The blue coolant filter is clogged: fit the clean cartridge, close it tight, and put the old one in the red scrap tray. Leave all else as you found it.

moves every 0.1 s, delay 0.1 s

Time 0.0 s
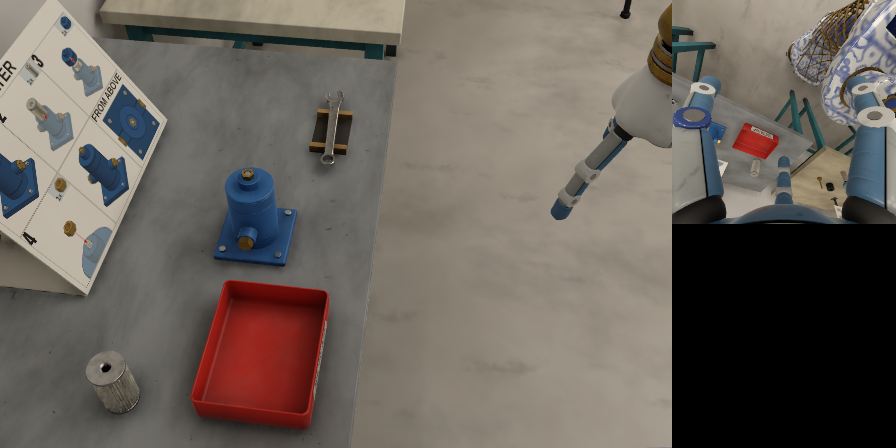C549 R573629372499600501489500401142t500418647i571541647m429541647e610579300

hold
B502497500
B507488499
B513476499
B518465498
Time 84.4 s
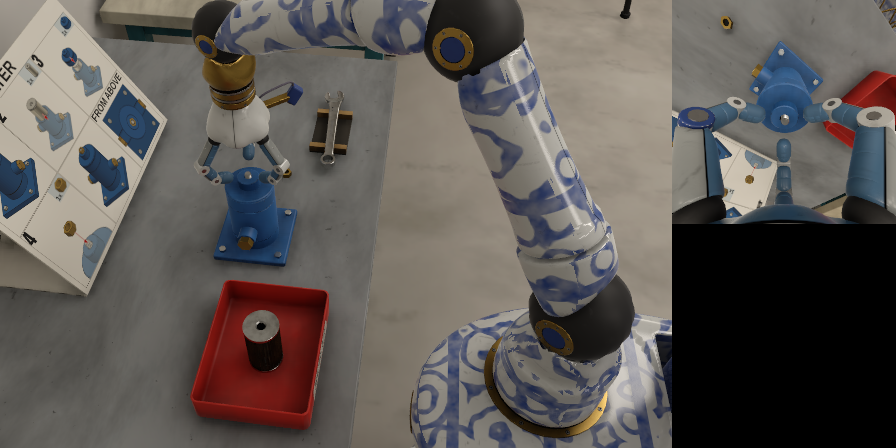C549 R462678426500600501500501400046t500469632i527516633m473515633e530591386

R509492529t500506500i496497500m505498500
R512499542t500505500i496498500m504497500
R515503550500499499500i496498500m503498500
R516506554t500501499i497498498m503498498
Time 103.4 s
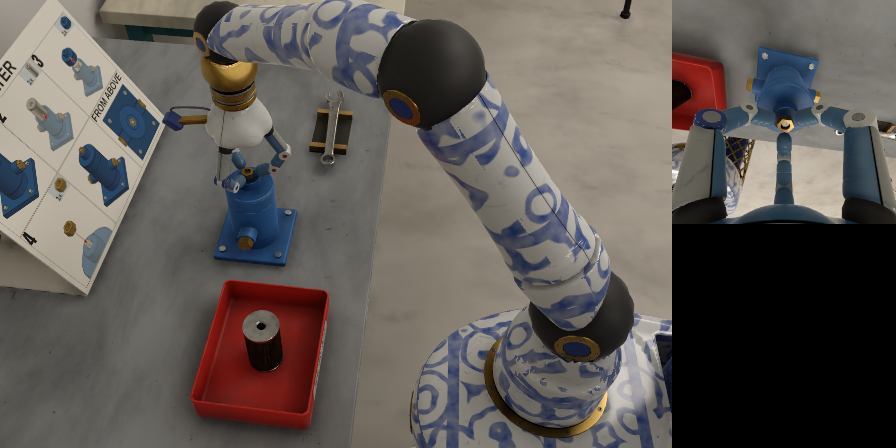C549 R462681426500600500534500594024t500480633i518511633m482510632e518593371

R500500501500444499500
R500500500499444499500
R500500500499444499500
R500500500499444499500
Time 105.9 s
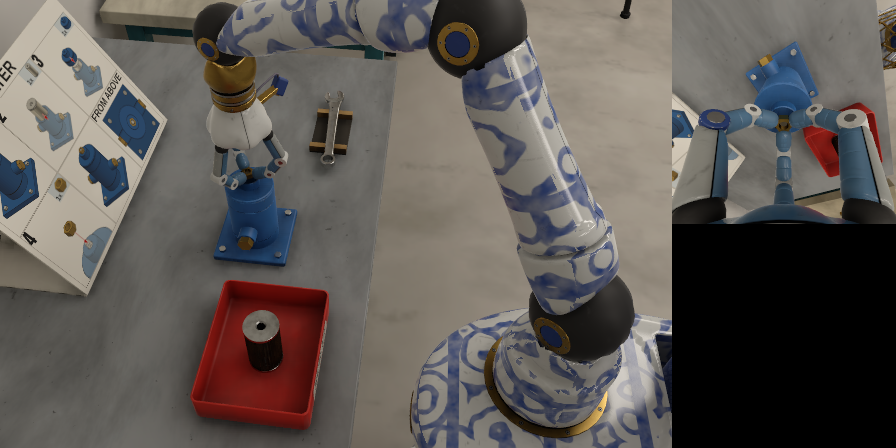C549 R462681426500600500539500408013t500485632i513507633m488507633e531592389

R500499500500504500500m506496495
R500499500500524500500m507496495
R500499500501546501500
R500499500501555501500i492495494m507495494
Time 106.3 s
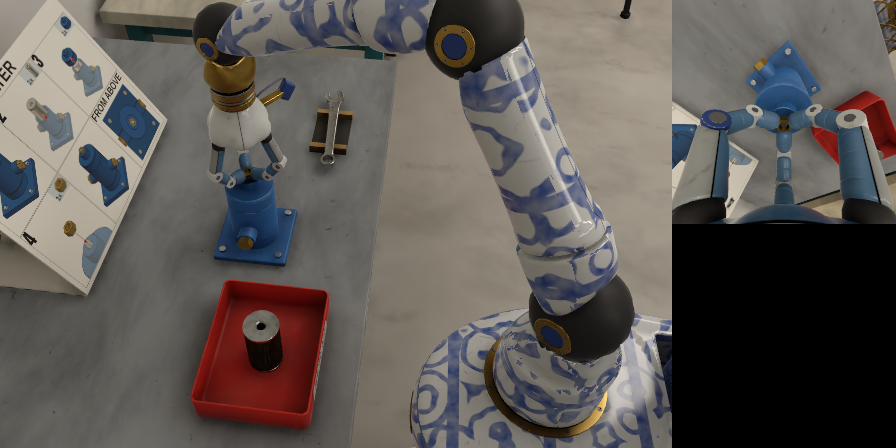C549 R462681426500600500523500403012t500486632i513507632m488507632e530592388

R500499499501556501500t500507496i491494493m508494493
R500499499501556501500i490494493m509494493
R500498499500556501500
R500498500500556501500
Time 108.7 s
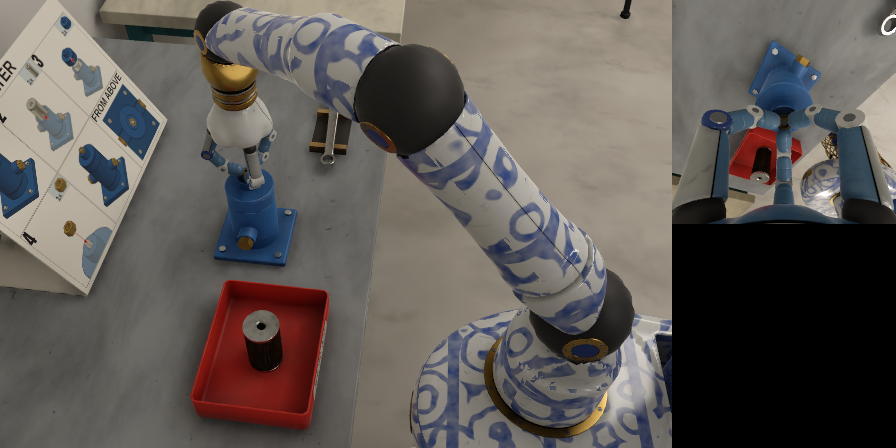C549 R462681426499600500599501487011t500486632i513506633m488507632e513595365

Rt500497500i502501500
Rt500497500i502502500m497502500
Rt500496500i504503500m496503500
hold
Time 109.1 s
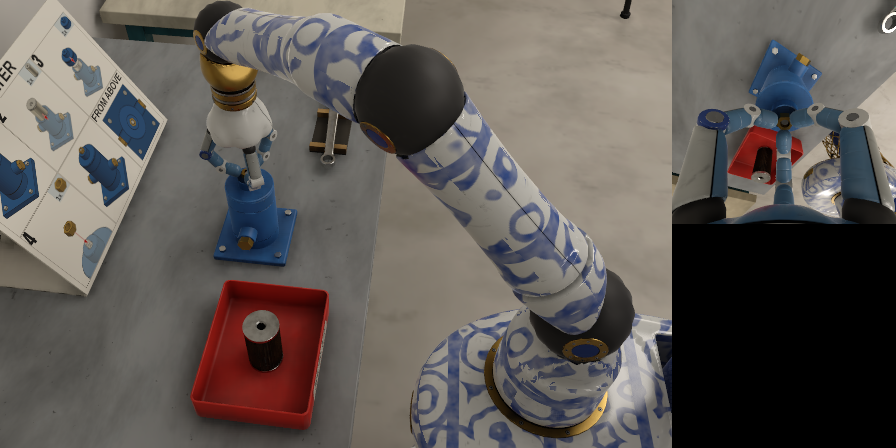C549 R462681426500600500599500487017t500483632i515508633m486508632e513595365

hold
Rt500499500i501501500
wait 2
R500500500500476500500
R500500500500452499500
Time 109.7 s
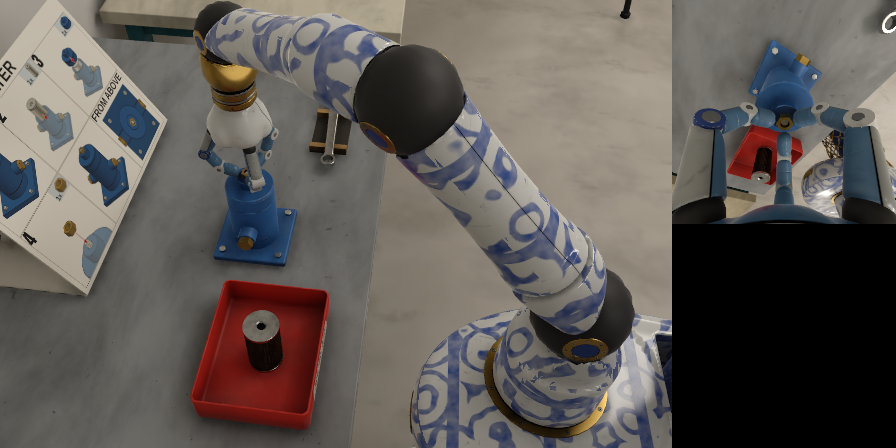C549 R462681426500600500599500488024t500480632i518510633m483510632e513595365

R501500501500445499500
R500499500499444499500
R500500500499444499500
R500500501499444500500
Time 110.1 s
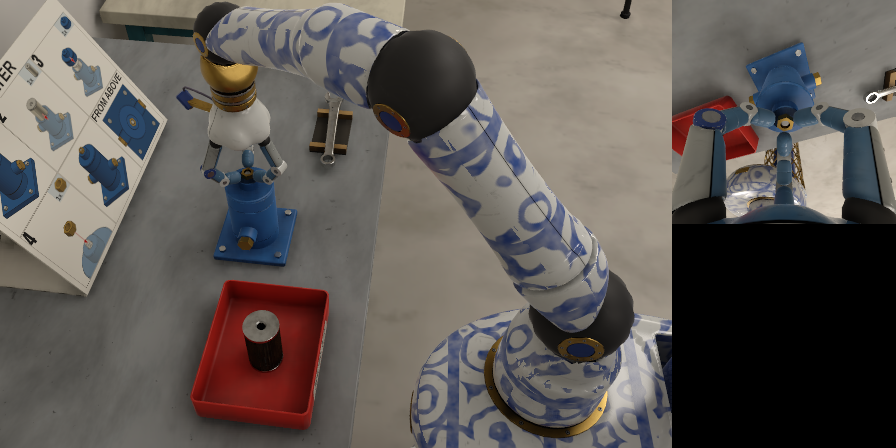C549 R462681426500600500578500562024t500480632i518510633m483510632e516593369

R500500500499443500500
R500500500500443499500
R500500500500444499500
R500500500499444499500
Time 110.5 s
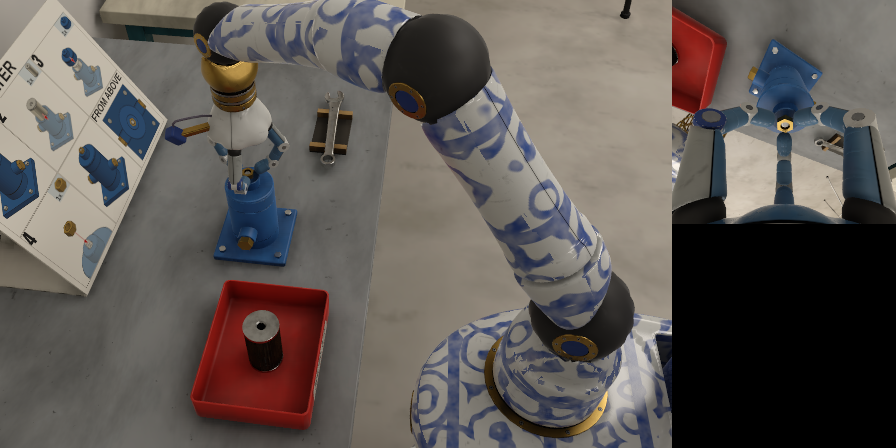C549 R462681426500600501502499600024t500480632i518510633m483510632e520592373

R500500500499444499500
R500500500499444499500
R500500500499444499500
R500500501499444499500
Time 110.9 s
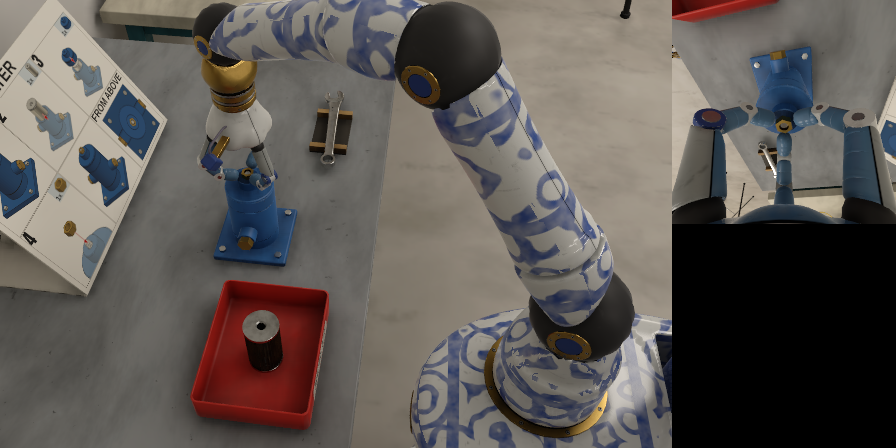C549 R462681426500600500425500566024t500480632i518510633m483510632e523592377

R500500500499444499500
R500500500499444499500
R500500500499444499500
R500500500499444499500
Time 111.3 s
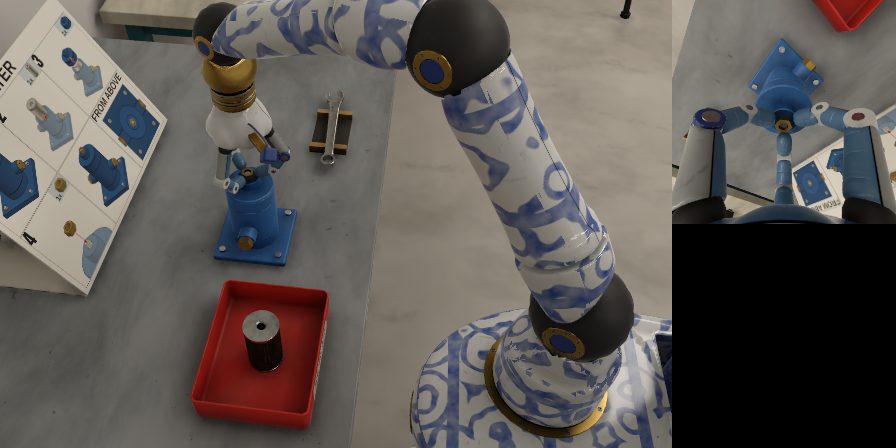C549 R462681426500600500401500485024t500480632i518510633m483510632e525592381

R500500500499444499500
R500500500499443499500
R500500500499443500500
R500500500499444500500
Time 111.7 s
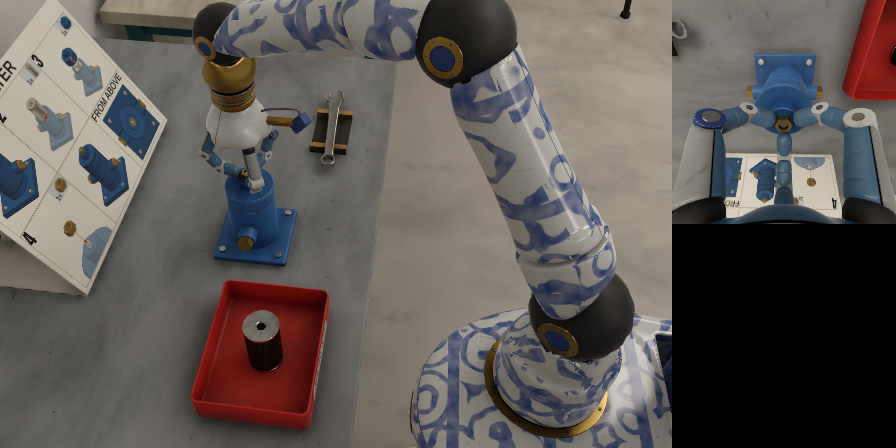C549 R462681426500600500448500415024t500480632i518510633m483510632e528592385

R500500500500444499500
R500500500500448499500t500503500i497499500m502499500
R500500499500468500500t500505500i496497500m504498500
Rt500505500i496497500
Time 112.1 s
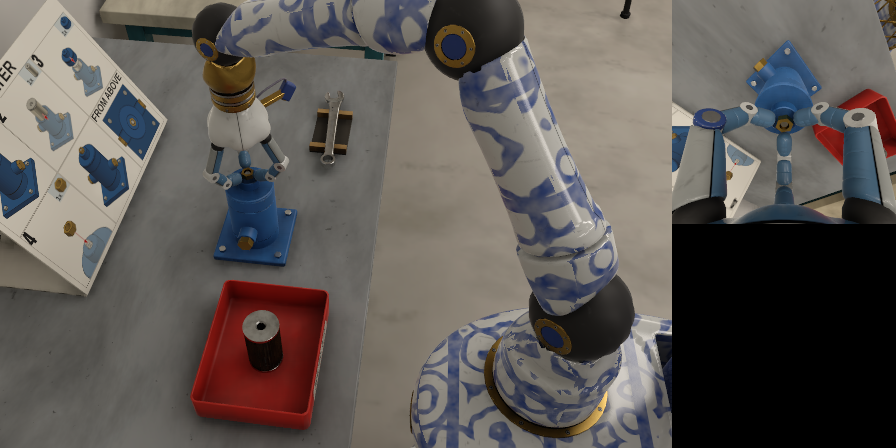C549 R462681426500600500529500404023t500481632i517510633m483510632e530592389

R500500500500499500500t500504500i496497500m504497500
Rt500499500i495498500m504497501
Ri499500500
Rt500502499i497498498m502499499
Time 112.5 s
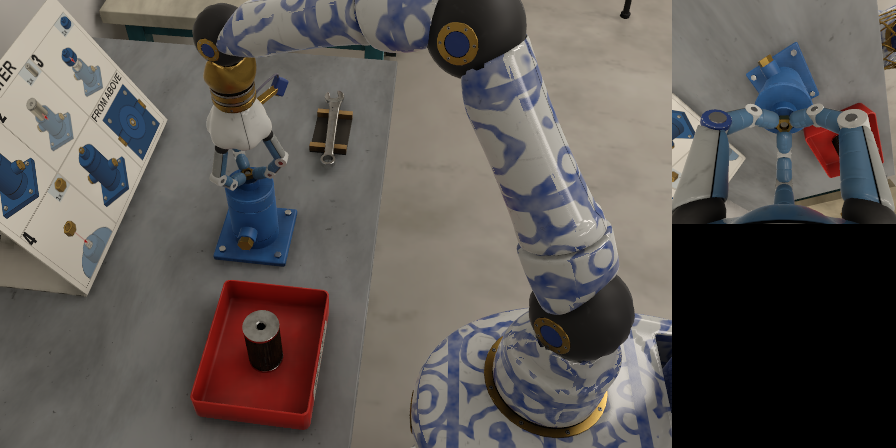C549 R462681426500600500538500408014t500485633i514508633m487508632e531592389

Rt500506497i494496495m505497495
Rt500508495i490494492m508495492
Rt500505496i492496494m507496494
Rt500505497m506496495
hold
R500499500500504500500m506497496
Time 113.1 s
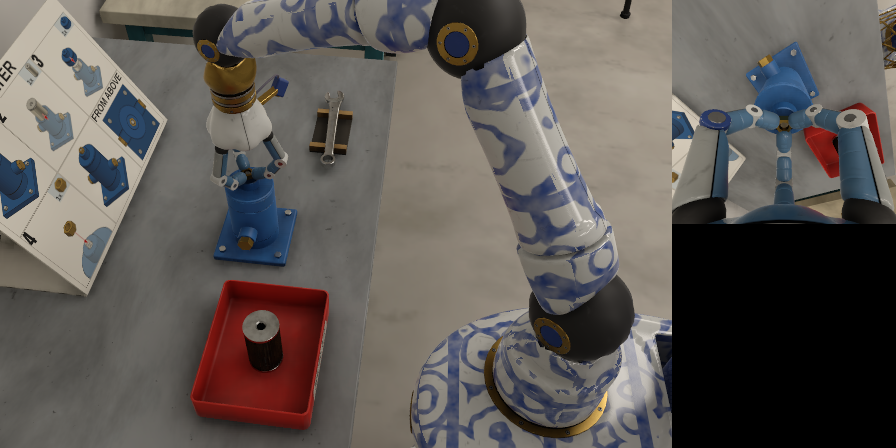C549 R462681426500600500538500408012t500486632i513507632m488507632e531592389

R500499500500524500500
R500499500500546501500
R500499500501555501500i492496495m507496495
R500499499501556501500t500506497i491495494m508495495
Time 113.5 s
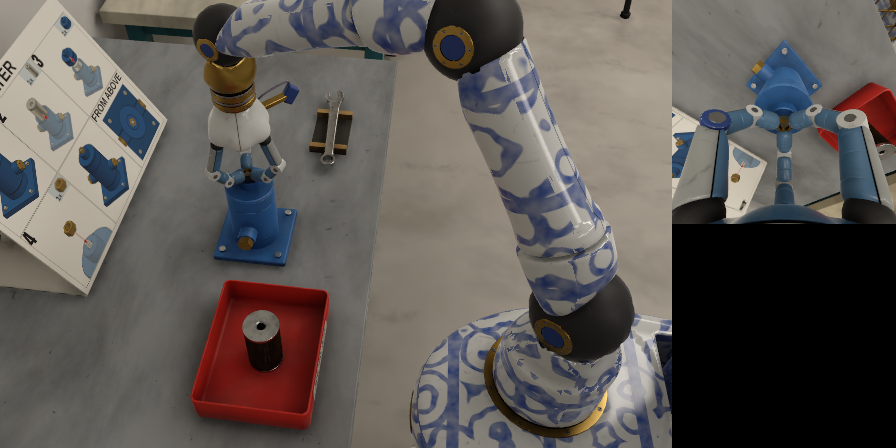C549 R462681426500600500502500400012t500486632i513507632m488507632e529592387

R500499499501556501500t500507496i490495493m509494494
R500499500500556501500i489495493
R500499500500556501500m509495493
R500498499501556501500
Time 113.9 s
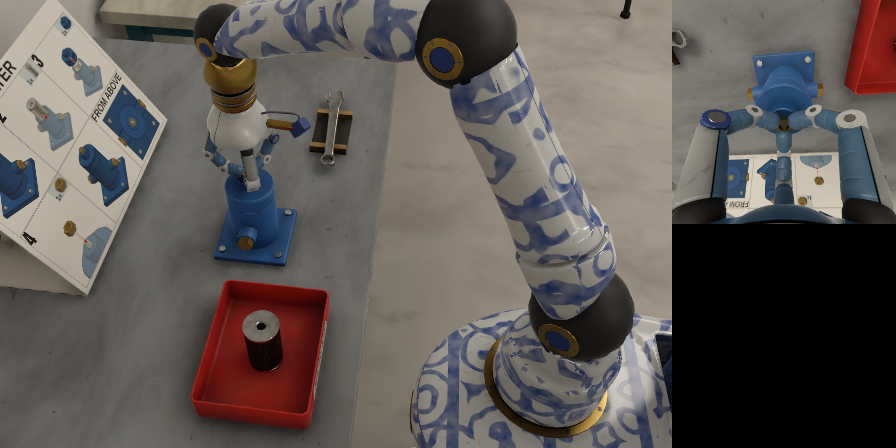C549 R462681426500600500425500434012t500486632i512507632m488507632e527592383

R500498499501556500500
R500499499500557501500
R500499499501557501500
R500499499501556501500
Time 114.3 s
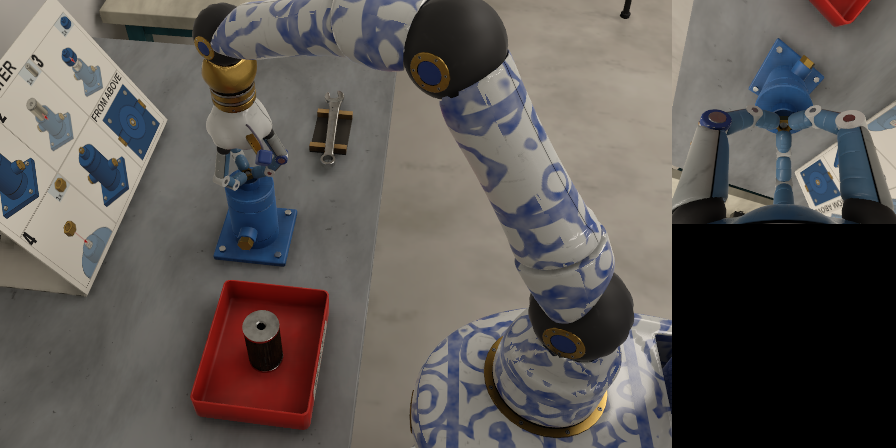C549 R462681426500600500401500515012t500486632i511507632m488507632e524592380

R500499499500556501500
R500498499500556501500
R500498499501556501500
R500499499501556501500
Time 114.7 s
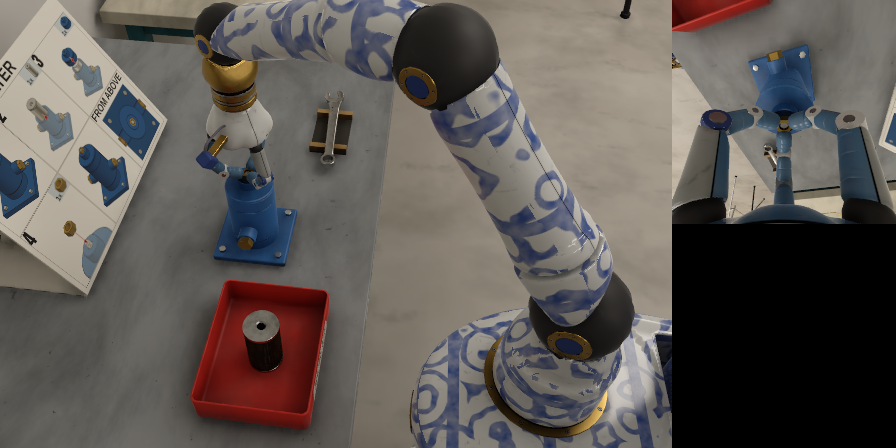C549 R462681426500600500439500579012t500486632i511508632m488507632e521592376

R500499499501556500500
R500499499501556500500
R500499499501557501500
R500500499501557501500
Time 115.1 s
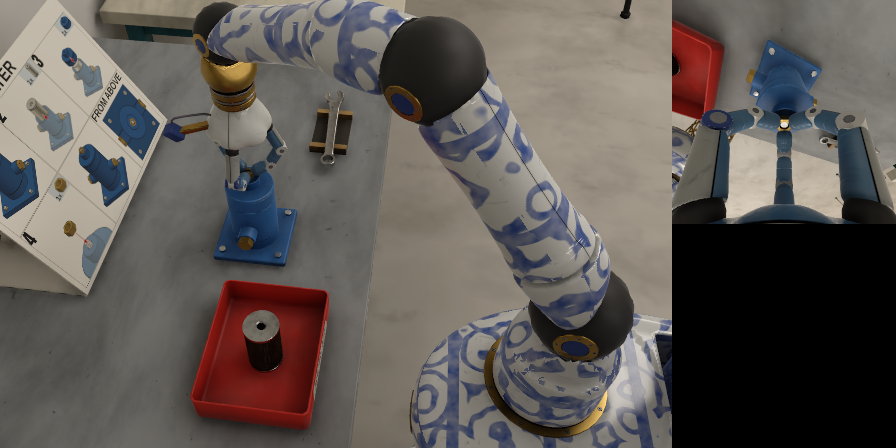C549 R462681426500600500521500598011t500487632i511508632m488507632e518593372

R500500499501556501500
R500500499500556501500
R500500499500556500500
R500500499501552500500t500505497i493495495m508496495
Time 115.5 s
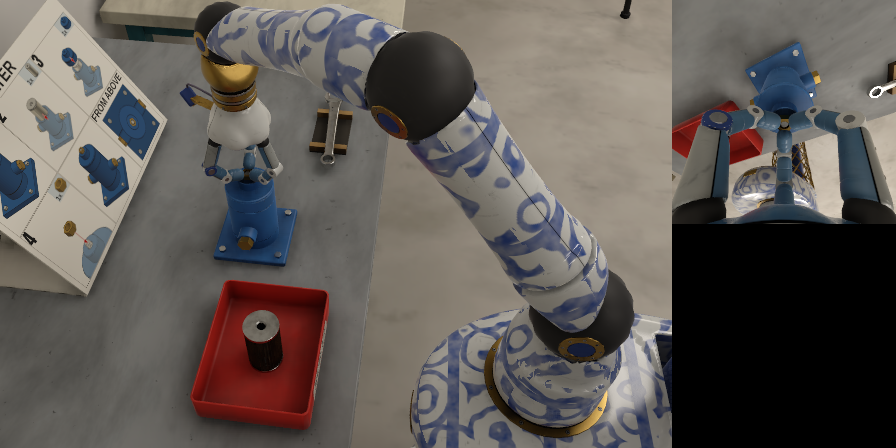C549 R462681426499600500593501536011t500487632i511508633m488507632e515594368

R500500498501532500500t500502499i497498499m503499499
R500500498500511500500t500499500i500501500m499500500
R500500499t500498500i501501500m498501500
Rt500497500i501501499m497501500
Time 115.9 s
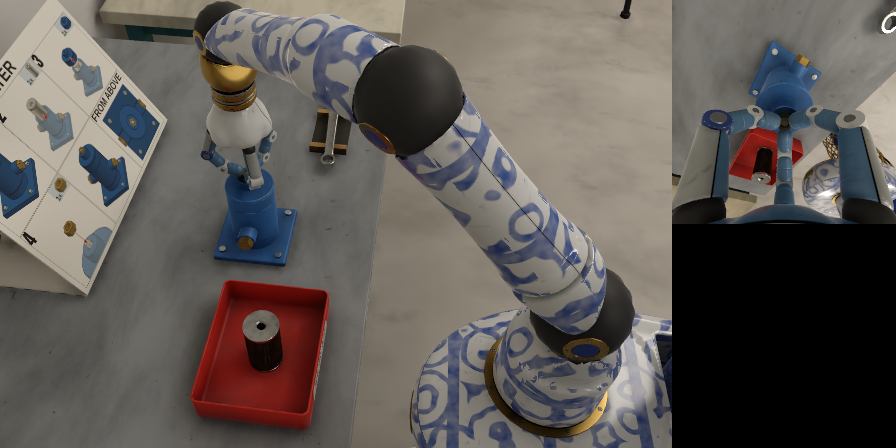C549 R462681426500600500599500486012t500487632i512508633m489508632e513595365

Rt500497500i502501499m497502500
Rt500496500i503502499m496502500
Ri503503500
Ri502502500
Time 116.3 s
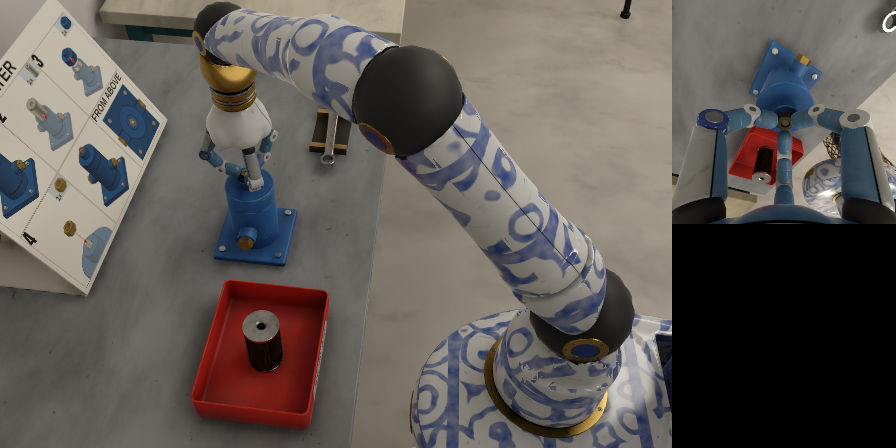C549 R462681426500600500599500487018t500483632i515510632m485509632e513595365

Rt500499500i501500500
Ri501499500
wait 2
R500500500500476500500t500499500
R500500500500452499500
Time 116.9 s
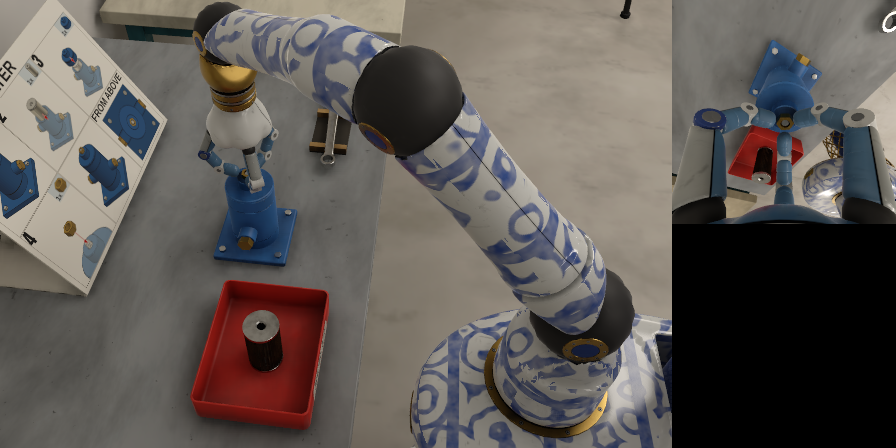C549 R462681426500600500599500487023t500481632i517510632m483510632e513595365

R501500501499444499500
R500500500499443499500
R500500500500444500500t500500501
R500500500499444500500
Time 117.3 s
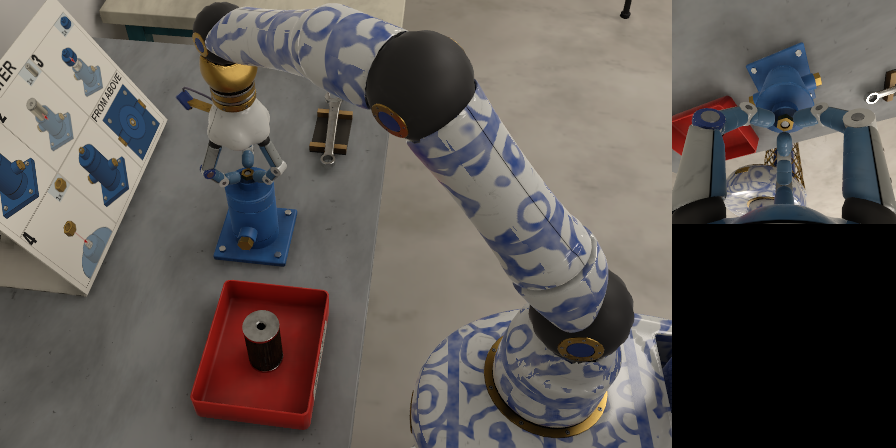C549 R462681426500600500578500562023t500480632i517510632m483510632e516594369

R500500500499444499500
R500500501500444499500
R500500500499444499500
R500500500499444499500
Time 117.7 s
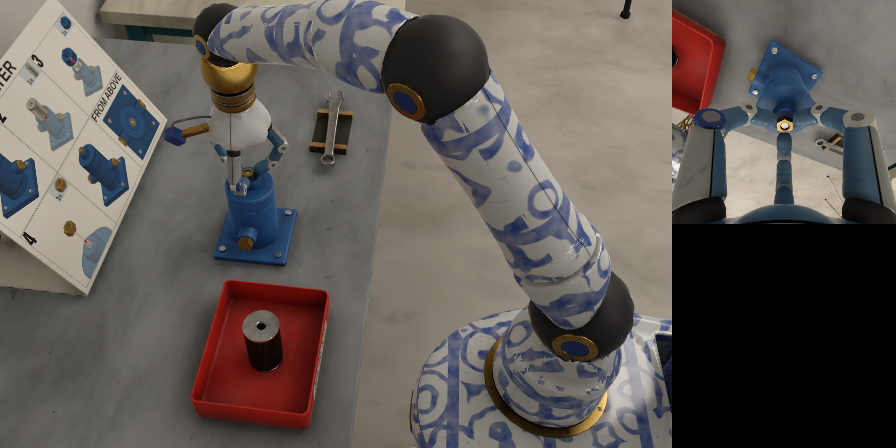C549 R462681426500600500514500599023t500480633i517510632m483510632e520592373

R500500500499443499500
R501500500499443499500
R500500500499444499500
R500500500499444499500
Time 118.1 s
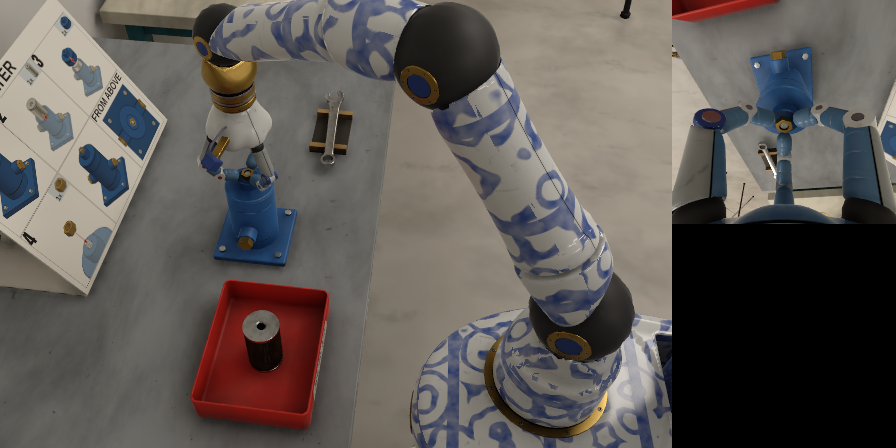C549 R462681426500600500425500566023t500480633i517510632m483510632e522592377

R500500500499444499500
R500500500499444499500
R500500500499444499500
R500500500499444499500
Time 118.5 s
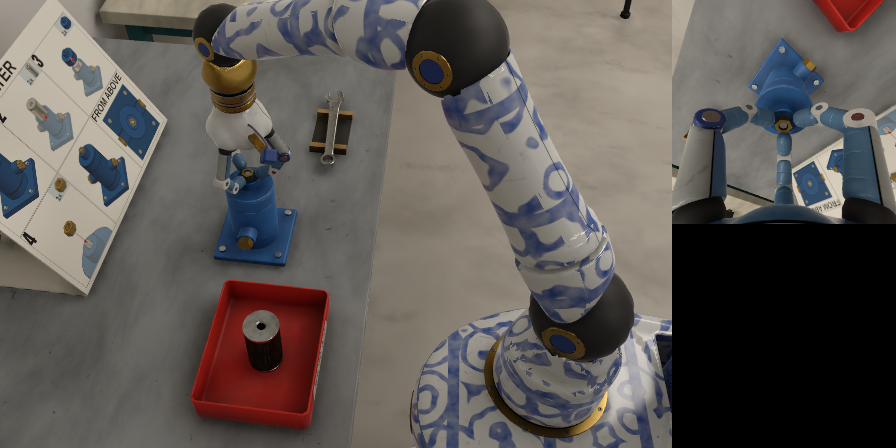C549 R462681426500600500401500485023t500480633i517510632m483510632e525592381

R500500500499444499500
R500500500499444499500
R500500500499444500500
R500500500499443500500
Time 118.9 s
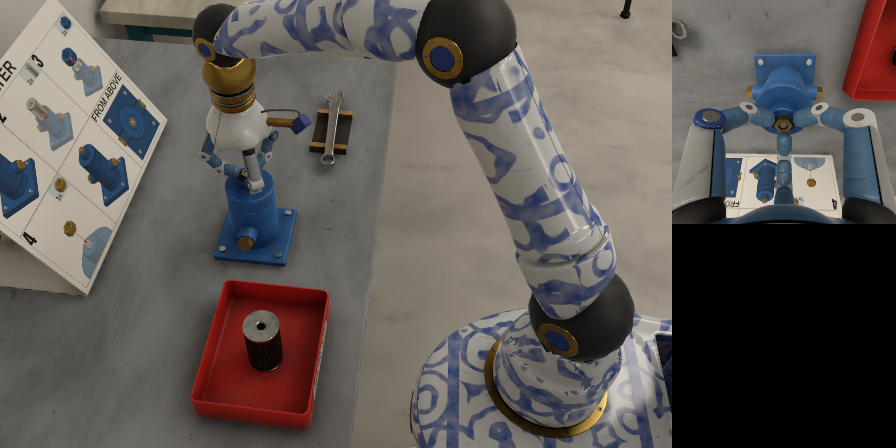C549 R462681426501600500447500415023t500480633i517510632m483510632e527592385

R500500500500443499500
R500500500500448499500t500503500i498499500m502499500
R500500500499468499500t500505500i496497500m504498500
Rt500505500
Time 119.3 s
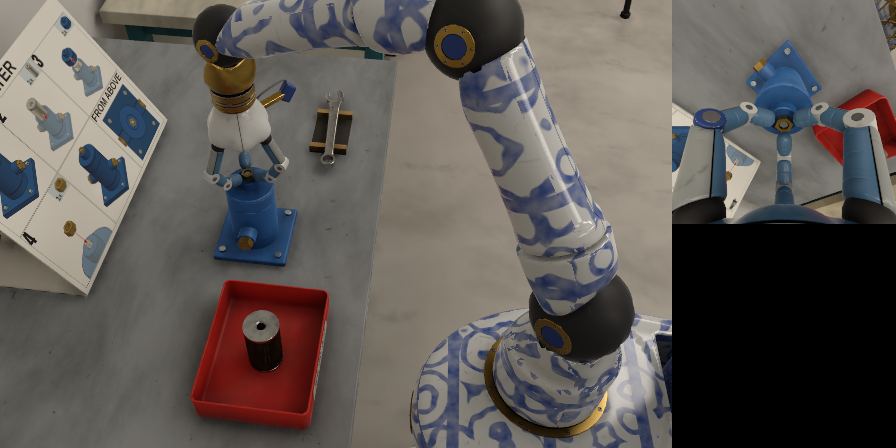C549 R462681426500600500529500404023t500481633i517510632m483510632e530592389

R500500500500499500500t500505500i496497500m504497500
Rt500502500i498499500m504497500
Rt500499500i500501500
Rt500502498i497498498m502499498
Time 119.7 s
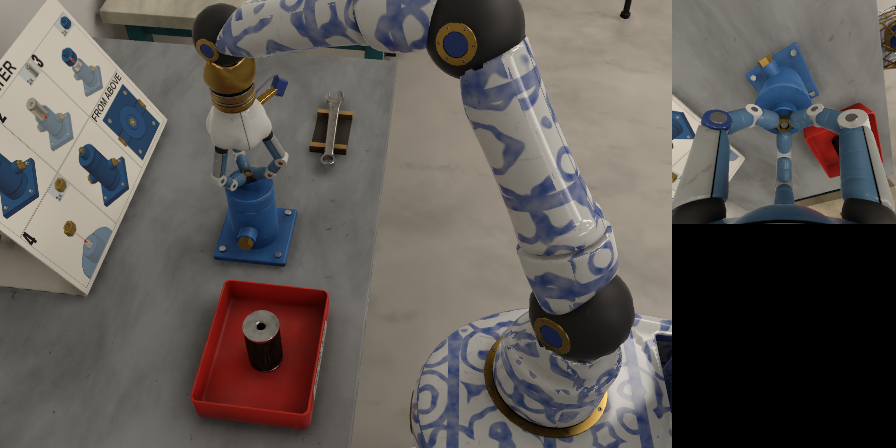C549 R462681426500600500538500408014t500485634i514508633m488507633e530593389

Rt500506496i493496495m506497495
Rt500507496i491495495m506496495
Ri492495495
R500500500500504500500
R500500500500524501500m507496495
R500499500501546501500
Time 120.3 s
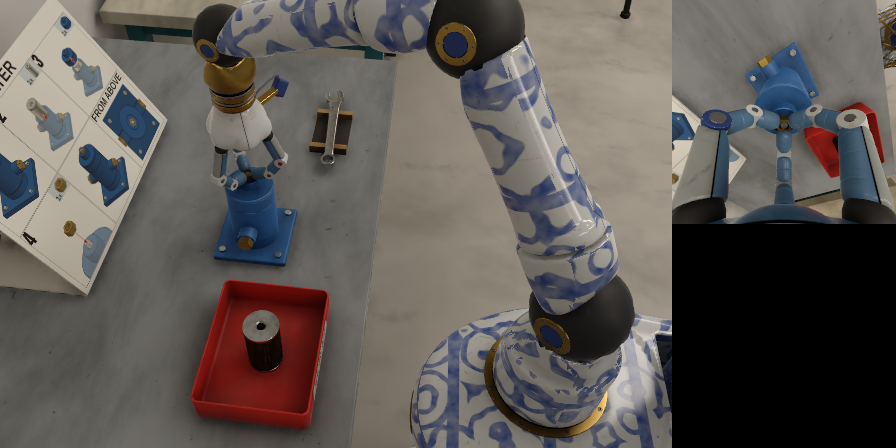C549 R462681426500600500536500407012t500486632i513507632m488507632e530593389

R500499500501555501500t500506496i492495494
R500499499501556501500t500507496i491495494m509495494
R500499499501556501500t500507495i490494493m509494493
R500499499501556501500
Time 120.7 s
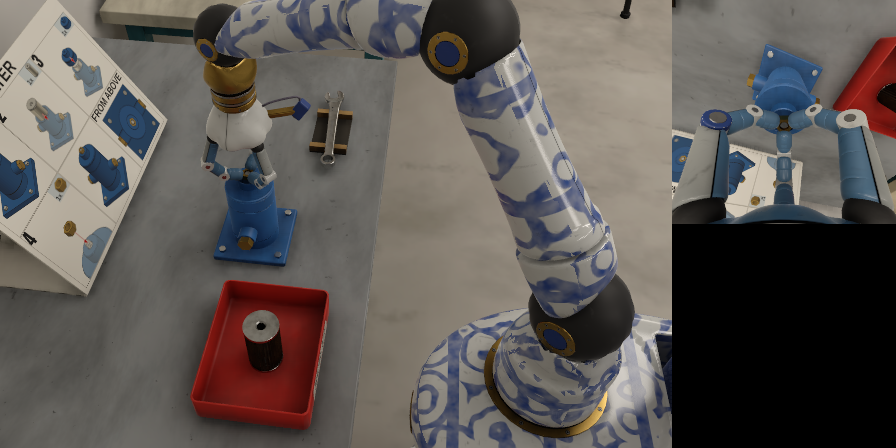C549 R462681426500600500470500405012t500486632i513507632m488507632e528592385

R500499499500556501500
R500499500500557501500
R500499499501557501500
R500499499501556501500
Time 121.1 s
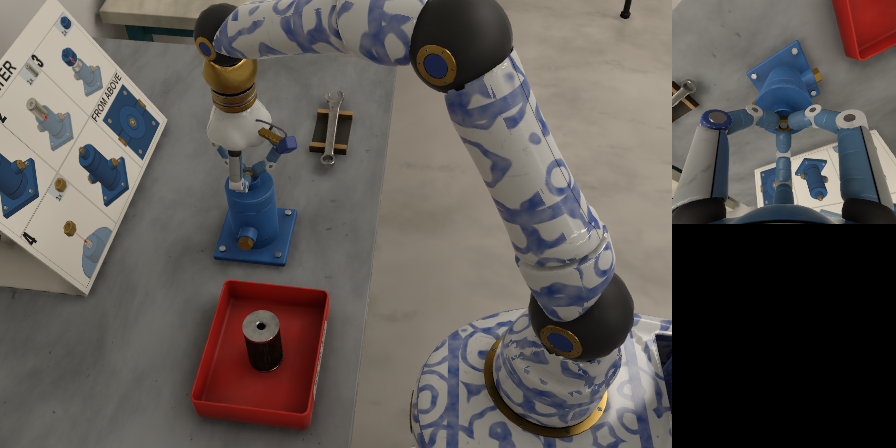C549 R462682426500600500404500472012t500486632i512507632m488506632e525592382

R500498499500556501500
R500498499500556501500
R500499499501556500500
R500499499501556500500
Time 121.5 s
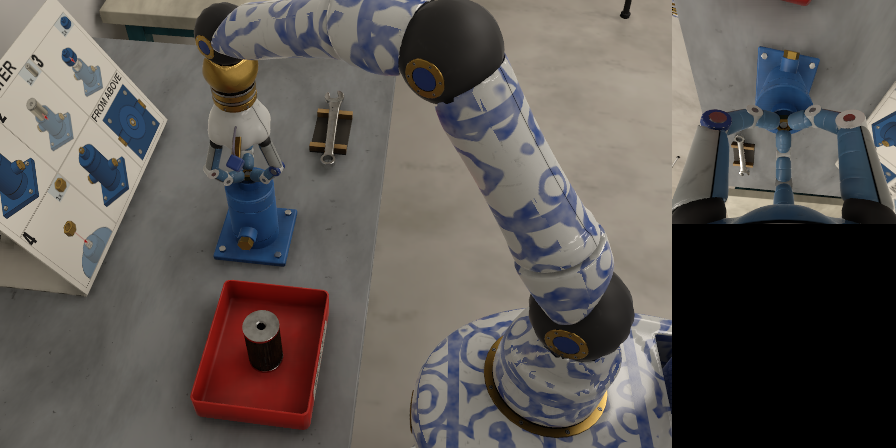C549 R462681426500600500417500555011t500486632i512507632m488506632e523592378

R500499499501556501500
R500499499501556501500
R500499499501556501500
R500499499501556501500
